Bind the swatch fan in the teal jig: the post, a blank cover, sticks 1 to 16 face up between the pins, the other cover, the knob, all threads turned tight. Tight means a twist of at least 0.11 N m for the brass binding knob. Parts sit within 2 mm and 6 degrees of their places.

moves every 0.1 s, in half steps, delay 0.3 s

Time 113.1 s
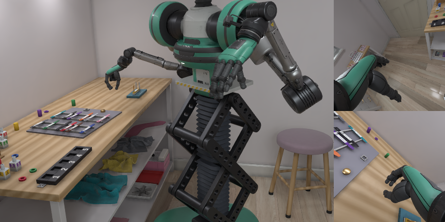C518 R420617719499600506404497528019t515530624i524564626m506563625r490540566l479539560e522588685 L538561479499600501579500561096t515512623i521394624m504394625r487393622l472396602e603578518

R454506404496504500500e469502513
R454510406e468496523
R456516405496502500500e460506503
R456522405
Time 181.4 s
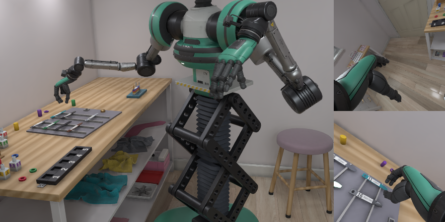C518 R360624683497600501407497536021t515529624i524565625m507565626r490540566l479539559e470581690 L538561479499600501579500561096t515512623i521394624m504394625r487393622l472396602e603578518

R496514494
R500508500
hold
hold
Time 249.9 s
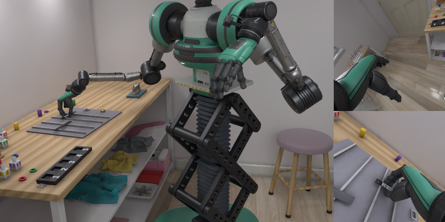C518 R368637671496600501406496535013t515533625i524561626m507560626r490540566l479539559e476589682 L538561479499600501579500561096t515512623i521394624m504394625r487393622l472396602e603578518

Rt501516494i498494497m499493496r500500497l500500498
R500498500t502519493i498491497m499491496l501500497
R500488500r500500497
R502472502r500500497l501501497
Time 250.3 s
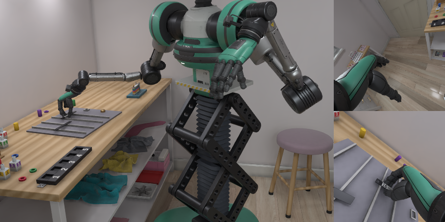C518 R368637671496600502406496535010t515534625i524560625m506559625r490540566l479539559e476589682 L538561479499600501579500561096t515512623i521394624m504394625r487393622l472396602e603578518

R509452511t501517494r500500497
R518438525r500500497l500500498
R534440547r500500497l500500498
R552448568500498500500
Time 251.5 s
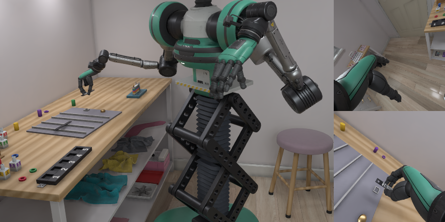C518 R391616701496600501405496531009t515535624i523559626m506559625r491541557l479540551e498584696 L538561479499600501579500561096t515512623i521394624m504394625r487393622l472396602e603578518

R568498591500496500500
R568500591
R568500591500496500500
R568500589
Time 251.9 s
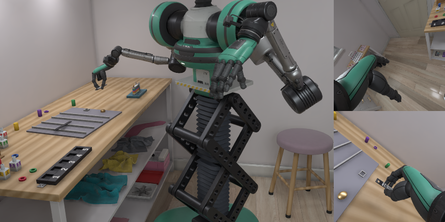C518 R406614720496600501404496529009t515535624i523559626m506559625r490542556l478542551e511580699 L538561479499600501579500561096t515512623i521394624m504394625r487393622l472396602e603578518

R568500589500498498500
R566500589500498498500
R568500591500496500500
R568502591
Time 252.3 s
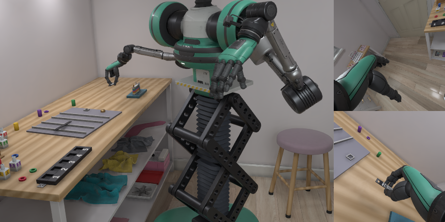C518 R420614739496600501404496527009t515535624i523559626m506559625r490543556l478542551e521575700 L538561479499600501579500561096t515512623i521394624m504394625r487393622l472396602e603578518

R568504589
R564506585502498500500
R554510572
R541512555
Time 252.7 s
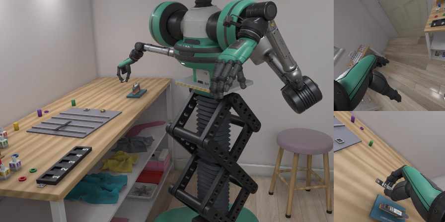C518 R435614759496600500403496525009t515535624i523559626m506559625r490543556l478542551e525571702 L538561479499600501579500561096t515512623i521394624m504394625r487393622l472396602e603578518

R527510534
R515506517
R507502507
R502502504
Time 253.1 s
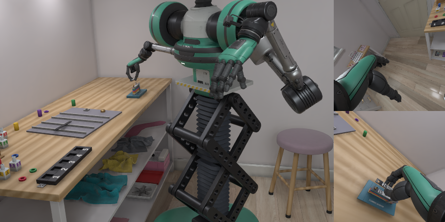C518 R445616773496600501403496524009t515535624i523559626m506559625r490543556l478542551e523569704 L538561479499600501579500561096t515512623i521394624m504394625r487393622l472396602e603578518

Rt500517494
hold
hold
R500500500
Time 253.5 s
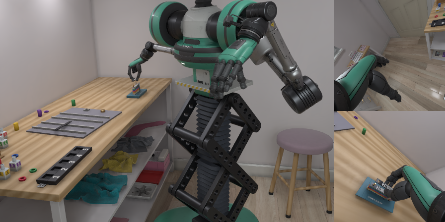C518 R447617774496600501403496524009t515535624i523559626m506559625r490543556l478542551e523568704 L538561479499600501579500561096t515512623i521394624m504394625r487393622l472396602e603578518

R500502500
R502506500
R502508500
R502512500
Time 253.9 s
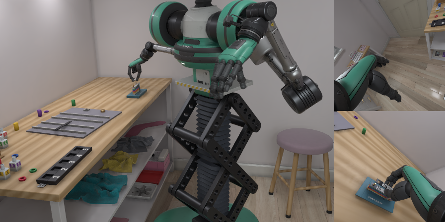C518 R447617774496600501403496524009t514535624i523559625m506559626r490543556l478542551e523568704 L538561479499600501579500561096t515512623i521394624m504394625r487393622l472396602e603578518

R500514500
R500516500
R498514498500498500500
R498512500
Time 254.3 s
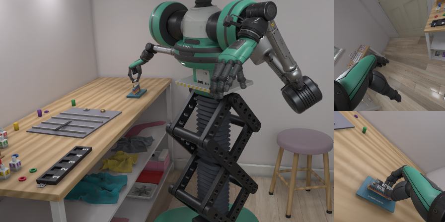C518 R447620774496600501403496524009t514535624i523559625m506559626r490543556l478542551e523569704 L538561479499600501579500561096t515512623i521394624m504394625r487393622l472396602e603578518

R500508500
R500506500
R500506500
hold
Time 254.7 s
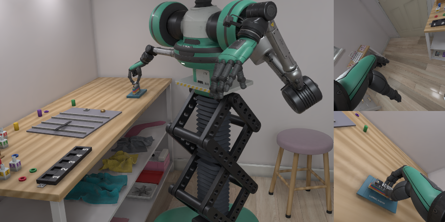C518 R447623774496600501403496523009t514535624i523559625m506559626r490543556l478542551e521570704 L538561479499600501579500561096t515512623i521394624m504394625r487393622l472396602e603578518

hold
hold
R500502500
R500504500
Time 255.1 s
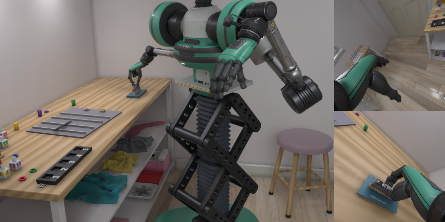C518 R447624774496600501403496523009t514535624i523559625m506559626r490543556l478542551e521570704 L538561479499600501579500561096t515512623i521394624m504394625r487393622l472396602e603578518

R500506500
R500504500
R500504500t502516495i499491497
R500504500
R500504500
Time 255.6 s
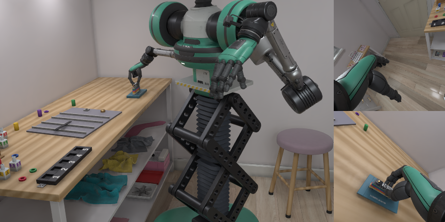C518 R447624774496600501403496523009t514535624i523559625m506559626r490543556l478542551e521571704 L538561479499600501579500561096t515512623i521394624m504394625r487393622l472396602e603578518

R500504500
hold
hold
hold
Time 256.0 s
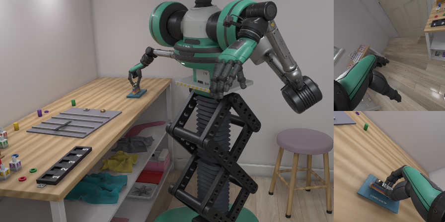C518 R447625774496600501403496523009t514535625i523558625m506559626r490543556l478542551e521571703 L538561479499600501579500561096t515512623i521394624m504394625r487393622l472396602e603578518

R500500500
R500502500
hold
R500502500t502513496i499494498m500494497
Rt501504499i500498499m500498499
